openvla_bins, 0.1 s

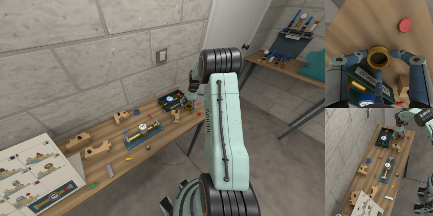R 199 -17 878, 0 68 73, -57 60 -56, 63, tips 0 -40 146, 34 19 146, -35 20 147. Base. Camera 655, 0 -69 -73

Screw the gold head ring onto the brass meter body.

128 129 129 128 128 128 115 128 128 128 128 128 128 128 128 128 128 128 128
